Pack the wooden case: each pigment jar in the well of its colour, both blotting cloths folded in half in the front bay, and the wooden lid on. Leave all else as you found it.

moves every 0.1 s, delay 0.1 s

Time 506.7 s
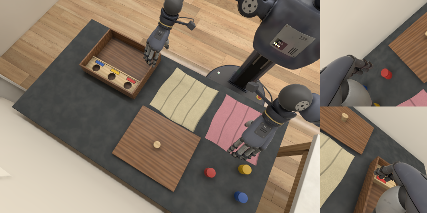C571 R500680375500600500441500419096t515488623i521606624m504606625r487607622l472604602e539620470 L570660277500600500559500581096t515512623i521394624m504394625r487393622l472396602e658641279

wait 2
R500500501
R499500502e500505503
R498500503499501500500e500509505
R497500504e500511506
R497501504498500500500e500513506
R497502503e498518505
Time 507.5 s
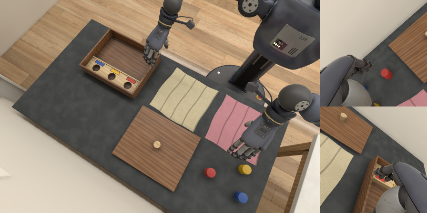C571 R499680376500600499440499420096t515488623i521606624m504606625r487607622l472604602e539623472 L570660277500600500559500581096t515512623i521394624m504394625r487393622l472396602e658641280

R498502502498499499500e497521504
R498502500e497520504
R499503497499498500500e495522501
R501503493499497500500e493524498
R502501490499496500500e492524496
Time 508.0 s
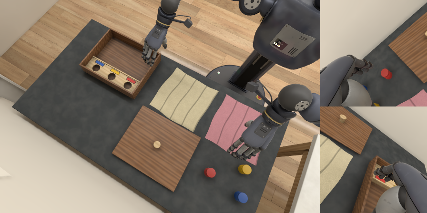C571 R497682377501600496442497419096t515488623i521606624m504606625r487607622l472604602e538634474 L570660277500600500559500581096t515512623i521394624m504394625r487393622l472396602e658641280

R503500487499495501500e491521493
R504499485499494501500e490518491
R505498484500494502500e490514488
R505496482501494503500e489512486
R505494482501493503500
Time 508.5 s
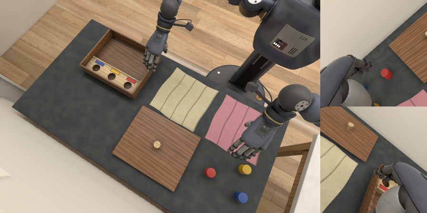C571 R499682369500600494450495414096t515488623i521606624m504606625r487607622l472604602e533644470 L570660277500600500559500581096t515512623i521394624m504394625r487393622l472396602e658641279

R505492483501494504500
R505492484501494504500e491503486 Le500500501
R505492486501494504500e493499487 Le500500501
R504492488501495504500e494498489 Le500500501
R503493490501496503500e495499490 Le500501501
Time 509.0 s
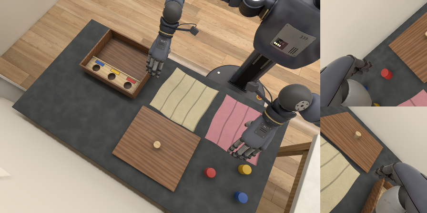C571 R501678360493600496461494408096t515488623i521606624m504606625r487607622l472604602e528648461 L570660277500600500559500581096t515512623i521394624m504394625r487393622l472396602e658641279

R502494493501498503500e496499492
R502495495501499502500e496500494
R501498498501499501500e498500497
R500499500e499500500
Re500500501
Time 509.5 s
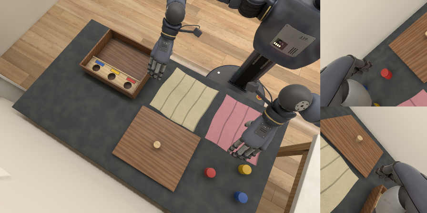C571 R502675357489599498466494406096t515488623i521606624m504606625r487607622l472604602e526647458 L570660277500600500559500581096t515512623i521394624m504394625r487393622l472396602e658641279

hold
hold
R501501496500498501500t500505501i500495501m500494500r500494500l500496502 L502504494499502499500t500495501i500505501m500506500r500506500l500504502
R502502492500497501500t500512501i500488501m500488500r500488500l500491505 L504509487497505498500t500489501i500512501m500512500r500512500l500509505
R502502488500495502500t500512501i500487501m500488500r500488500 L507516478495508497500t500488501i500513501m500512500r500512500
R503502486499494503500t500504501i500497500m500501500r500494500 L509521472493511495500t500495501i500503500m500499500r500506500
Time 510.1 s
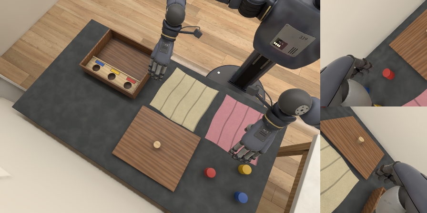C571 R503675354488599497469494405086t515496624i521596626m504598625r488598622l472598605e525648456 L571662273502600497563501577086t515504624i521404626m504402625r488402622l472402605e660642279

R504503483499493503500t500511501i500495501m500498500r500495500l501495502 L510524467492512494500t500488501i500504501m500502500r500505500l501505502
R504504481500491503500t500503500i500497500m500496500r500497500l501499500 L511525465491513495500t500497500i500503500m500504500l500501501
R504505479500490504500t500501499m500495500r500497500l500498501 L511527464491514495500t500499499i500503500m500505500l500502501
R504504477499490504500t500497499i500502499m500499500e494499484 L511527464491514494500t500502499i500501499m500504500
R504504477499490504500t500514500i500495500m500496500 L511527464491513494500t500488500i500504500m500504500
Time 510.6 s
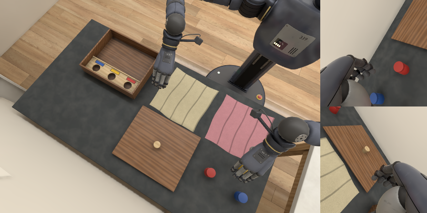C571 R504678344482598494485491401074t515503625i521590626m504593625r488591622l472594608e522649449 L577676253510597479581504559074t515497625i521409626m504407625r488409622l472407608e669648275

R504504478499491504500t500501500i500499500m500498500 L511526465491513494500t500499500i500501500m500502500
R504505479500491504500t500509500i500494500m500496500 L512527465491514494500t500502500i500499500
R504504480500491504500t500493500i500502500m500499500 L511526465491514495500
R504503483499492503500m500500499 L511525466491513495500
R503502486499494502500m500501500 L510523469492512495500
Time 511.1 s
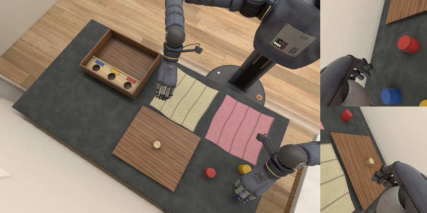C571 R506680332476597490504490401066t515507625i521588626m504589625r488591622l472593608e520650439 L583691233513591460593503536071t515496625i521410626m504410625r488409622l472407608e677654274

R502502489500495502500t500498499 L508517477494509496500
R501502491500496502500 L505511485496506498500e504501499
Re499498496 L503505493
L501501498
R500498501
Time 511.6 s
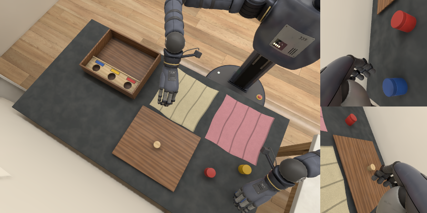C571 R507681327474596488511490401071t515504624i521590626m504590625r488591622l472593608e519651434 L586698223512587452597500524072t515496625i521410625m504410625r488409622l472407608e680657274

hold
Lt500497500i500504500m500504500r500504500l500504501
L500505501t500489500i500511500m500512500r500512500l500512501
L500511501i500512500m500512500r500512500l500513501
L500517501t500490500i500511500m500512500r500512500l500512500
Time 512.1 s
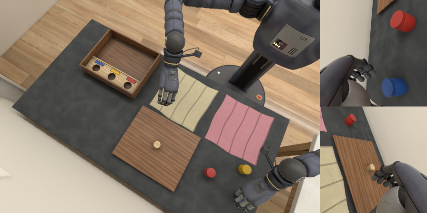C571 R507681327474596488511490401071t515504624i521590626m504590625r488591622l472593608e519650435 L586699223512587452597500524058t515490625i521417626m504417626r488416622l472416609e680657274

L499520501t500490500i500512500m500512500r500512500l500511500
L499518500t500491500i500512500m500512500r500512500l500511500
L500514500t500490500i500506500m500506500r500505500l500505500
L501508500t500500499i500501500m500501500r500506500l500505500
L501504500t501493499i500503499m500502499
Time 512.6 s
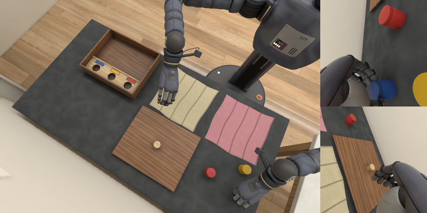C571 R507680327474596488511490401071t515504624i521590626m504590625r488591622l472593608e519650435 L585707223511587452597501524035t514480625i521430626m504430626r488432622l472431609e680662274

L501502500500500499500t502487497i500507498m500505498
Lt502483497i500509498m500506498
hold
Lt502483496i499511498m501508498r500502500l500502500
hold
Lt503483496
hold
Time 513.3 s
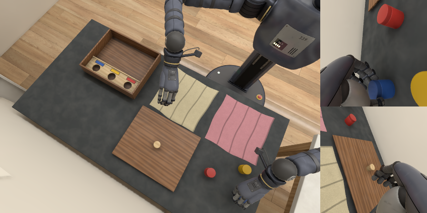C571 R507680327474596488511490401071t515504624i521590626m504590625r488591622l472593608e519650435 L585708223512587451597500524033t515478624i521430626m504430626r488437622l472435609e680662274

hold
R501501494500497501500t500496500i500505500m500504500r500504500l500503499 L500494500500501500500
R502503487500494502500 L499484501
R504505479500491504500 L496472506500502500500
R505505472499487505500 L491465514501502500500
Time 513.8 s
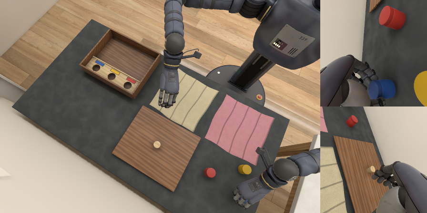C571 R507681324473595487515490402077t515501624i521594626m504593625r488594622l472595607e518651432 L585705223512587451597500523033t516478624i521430626m504431626r488437622l472436609e680661274

R506506468499485506500 L483470525501502501500e492486500
R506507466499485506500 L476480536501503500500e485487501
R506508465499484507500 L473486540500504500500t500483496
R506508465499484507500 L473487541500503500500
R506506465499484506500 L473488541501503500500
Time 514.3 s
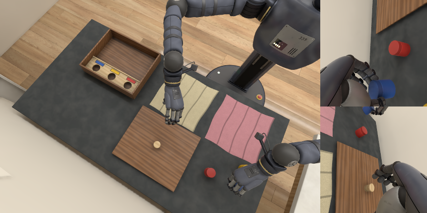C571 R510685307468592478543493410079t515500624i521595626m504594625r488595622l472595607e518654416 L575691239509587452598500518033t517478624i521430626m504431626r488437622l472436609e674654274

R506506466499484506500 L474488541501503500500
R505507467499485507500 L475488538501503500500
R505507470499487506500 L477489534501503500500
R504505478499490504500 L482492526e484492506
R503503486499493503500e505499484 L489495518500501500500t499483496
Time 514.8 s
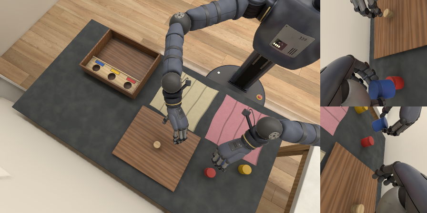C571 R513688287466588467567498426079t515500624i521595626m504594625r488595622l472595607e522657396 L561685260506588452599500512033t516478624i521430626m504431626r488437622l472436609e661652278

R502500493 L495497509
hold
hold
hold
hold
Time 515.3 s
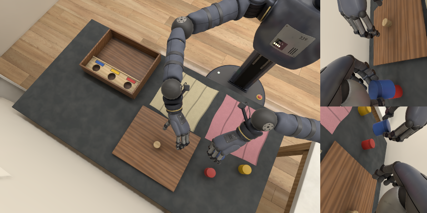C571 R514689283466587464572499430079t515500624i521595626m504594625r488595622l472595607e523656392 L558684265506588452599500511033t515478624i521431626m504431626r488437622l472436609e658649279

hold
R500499500
R499499500
hold
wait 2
B499500504
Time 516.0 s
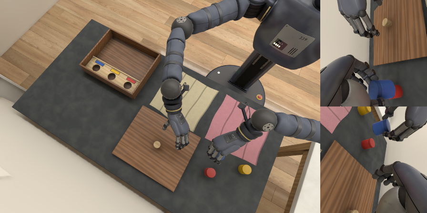C571 R513689283466587464571499430079t515500624i521595626m504594625r488595622l472595607e523656392 L558684265506588452599500511033t515478624i521431626m504431626r488437622l472436609e658649279

B495500514
B491500529
R503499500 B486499544
R504498499500499501500 L503498500 B482499555
L503499499 B479499563
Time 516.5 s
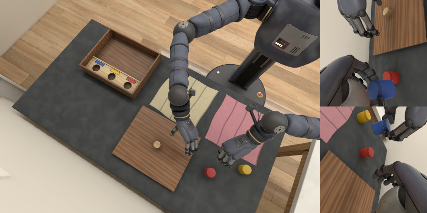C571 R525689275469587461577499436079t515500624i521595626m504594625r488595622l472595607e527656385 L571684260510588453598499519033t515478624i521431626m504431626r488437622l472436609e670649283

R501499500 B478499568
B477498571
B477498570
B479499564
B481499555
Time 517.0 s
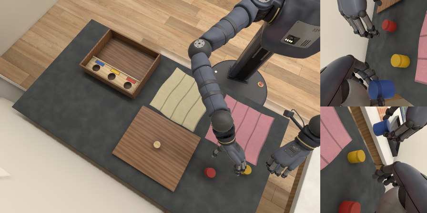C571 R569689256480587454591500459079t515500624i521595626m504594625r488595622l472595607e542656362 L618684254521588457590500544033t515478624i521431626m504431626r488437622l472436609e707649301

L498500501 B485499545
B489499533
R498500500 L499500500 B494500518
hold
R497500500 L497500500
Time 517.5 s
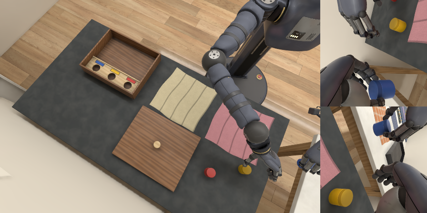C571 R597689251487586452596500473079t515500624i521595626m504594625r488595622l472595607e553656352 L645684256527588461582500557033t515478624i521431626m504431626r488437622l472436609e726649317

hold
hold
R501500501
hold
hold
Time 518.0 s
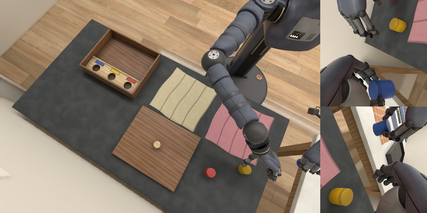C571 R596689251487587452596500473079t515500624i521595626m504594625r488595622l472595607e553656352 L644684256527588461582500557033t515478624i521431626m504431626r488437622l472436609e725649316

R499506500t500505500i500498500m500497500r500497500l501497501
R498513500t500513500i500490500m500488500r500489500l501489502
R496522499500501500500t500513500i500490500m500488500r500488500
R495528498t500512500i500490500m500488500r500488500l500488501
R497529499500501500500t500511500i500490500m500488500r500488500l500487500
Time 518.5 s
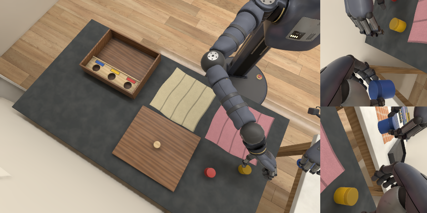C571 R595695251487587452596500473060t515510624i521586626m504585625r488585622l473586609e553659352 L644684256527588461582500557033t515478624i521431626m504431626r488437622l472436609e725649317

R498525499t500510500i500489500m500488500r500488500l500488500
R499520500t500509500i500488500m500488500r500488500l500489500
R500515500t500509500i500488500m500495500r500495500l500495500
R500508500t500497500i500496500m500500499r500495500l500497500
Rt501505499i500497499m500498499r500497500l500498500
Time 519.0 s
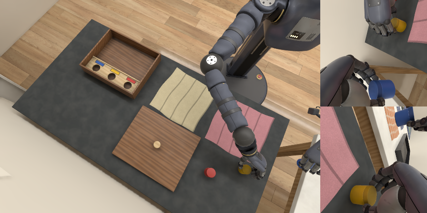C571 R594707251486586452596499472034t515522625i521572626m504570626r488569622l473569609e554665353 L644684256527588461582500557033t515478624i521431626m504431626r488437622l472436609e725649317

Rt502512497i500495498m500496499
Rt502516497i500494498m500495499
Rt502516496i500492498
Rm501494498
Rt502513497 Lt501484497i500511497m500508497
Rt502515497i499491498
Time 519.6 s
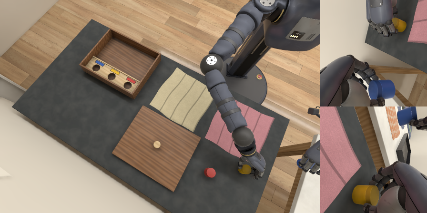C571 R594708251486586452596500472033t515523624i521572625m504571625r488566622l473567609e554666353 L644684256528588461582500557033t515479624i521431626m504431626r488437622l472436609e725649317

hold
hold
R500492501500499500500
R499482500500497499500
R494468498500495499500t501510498i500494499m500496499e500485496
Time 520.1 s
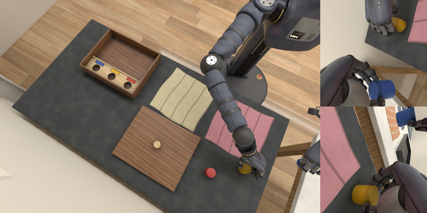C571 R594706251487587452596500473033t516523624i521571625m504570625r488566622l473567609e554665353 L644684256528588461582500557033t515479625i522431625m504431625r488437622l472436609e725649317

R488460498501493500500e502479493
R478459496501492500500t500512498i500493499m500495499e505479491
R472466494501493500500t500514497e508482491
R475476494500495500500t501516496i499491498m500494498e508484490
R483484496500496500500 L500499500
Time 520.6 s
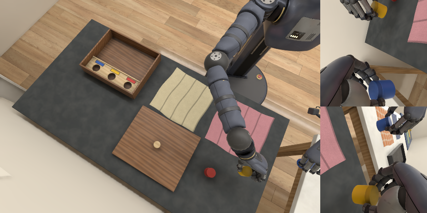C571 R583687249494587452599499485033t515523624i521572626m504571626r488566622l473567609e555656350 L644684256528588461582500557033t515479625i522431625m504431625r488437622l472436609e725649317

R491492499t501517496i499489498m500492498r500498500l500498500
R498497500
hold
Lt501482496
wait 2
B500500498
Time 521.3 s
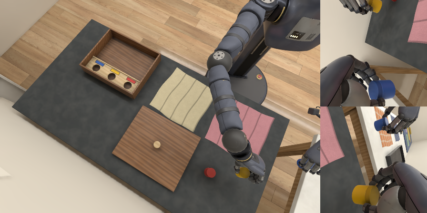C571 R580684248495587452599499488033t515523624i521571626m503570626r488564622l473565609e557653348 L644684256528588461582500557033t515479625i522431625m504431625r488437622l472436609e725649317

B500500493
B500500486
B499500479
L498499501 B499500472
R499499501 B499500465
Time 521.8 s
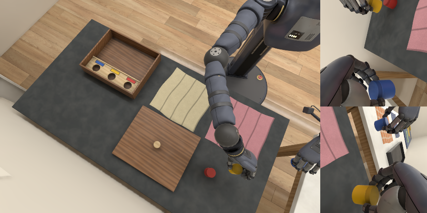C571 R572684252492587452599499483033t515523624i521571626m503570626r488564622l473565609e555653352 L636684257526588460585500553033t515479625i522431625m504431625r488437622l472436609e721649314

B499500459
R499500501 B498500453
B498500447
L499499501 B498500442
R499499501 B498500437
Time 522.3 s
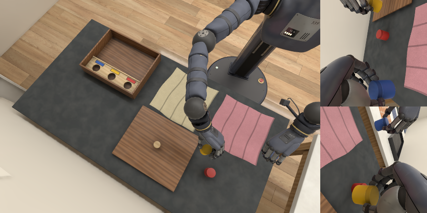C571 R543684273484587454594499466033t515523624i521571626m503570626r488564622l473565609e544653372 L607684266518588456593500537033t515479625i522431625m504431625r488437622l472436609e702649307

B498500432
L500500501 B498500428
R500499501 B498500426
B498500423
B497500420
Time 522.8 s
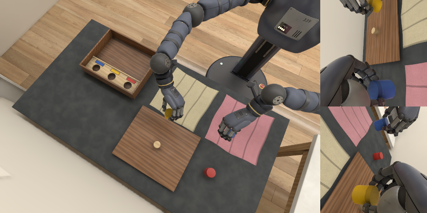C571 R507684312472587460581499442033t515523624i521571626m503570626r488564622l473565609e535653407 L567684289505588452599500511033t515479625i522431625m504431625r488437622l472436609e671649303

Rt500517496m501492498 B497500418
B498500418
B498500417
B497500417
B497500418
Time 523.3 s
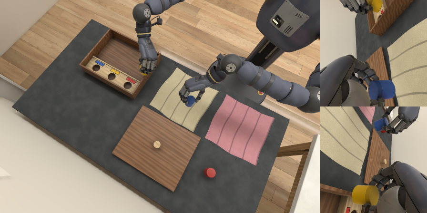C571 R480684368461587471559499419033t515523624i521571626m504570626r488564622l473565609e537653449 L530684327490588453598500479033t515479625i522431625m504431625r488437622l472436609e633649308

B497500420
B498500422
B498500425
B498500428
B498500432
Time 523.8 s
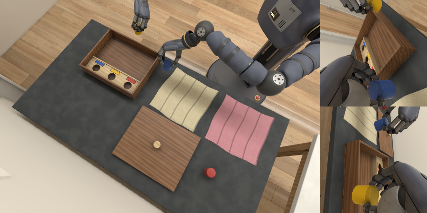C571 R472684427454587483533499405033t515523624i521571626m504570626r488564622l473565609e551653488 L508684373477588458587500451033t515479625i522431625m504431625r488437622l472436609e600649324

Lt502482496 B498500436
B498500441
B498500447
B498500453
R500499498 B498500458
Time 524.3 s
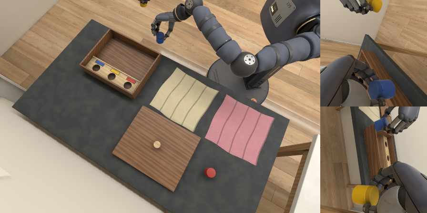C571 R478684472452587494510499401033t515523624i521571626m504570626r488564622l473565609e569653514 L500684411468588464574500433033t516479625i522431625m504432625r488437622l472436609e579649344

L501499498 B499500464
B499500471
R500500499 B499500479
B500500485
R500499498 L500500498 B500500492
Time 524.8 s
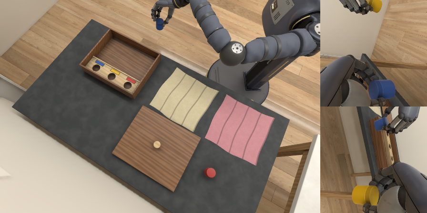C571 R485684493451587500499499400033t515523624i521571626m504570626r488564622l473565609e582653526 L501684431464588468566500425033t516479625i522431625m504432625r488437622l472436609e570649355

B502500500
L500500499 B510500508
B522500515
B534501523
R496504499 B544501530
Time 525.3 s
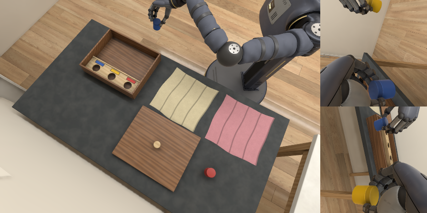C571 R478683490451587499500499400033t515523624i521571626m504570626r488564622l473565609e577653525 L495683427464588468567500426033t516479625i522431625m504432625r488437622l472436609e565649355

B551502534
L499500498 B557502537
R501499499 B561502540
R500499499 B564502540
B564503541
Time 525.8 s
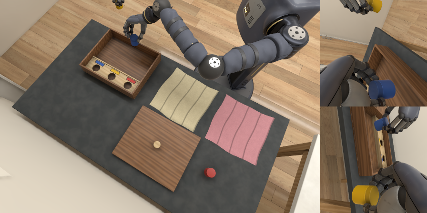C571 R440684461452587492515499401033t515523624i521571626m504570626r488564622l473565609e536653511 L465683401469588463577500436033t516479625i522431625m504432625r488437622l472436609e547649341

B561503540
R501499499 B556502536
B550502530
R502498502 B542501526
B532501520
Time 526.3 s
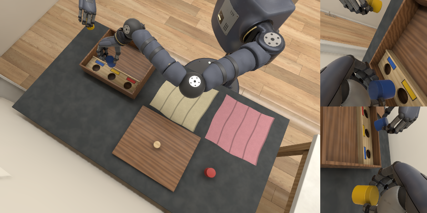C571 R406684427454587486529499404033t515523624i521571626m504570626r488564622l473565609e492653489 L439684371475588459585500448033t516479625i522431625m504432625r488437622l472436609e529649323

B520501513
R503497502 L503498502 B509501506
hold
hold
hold
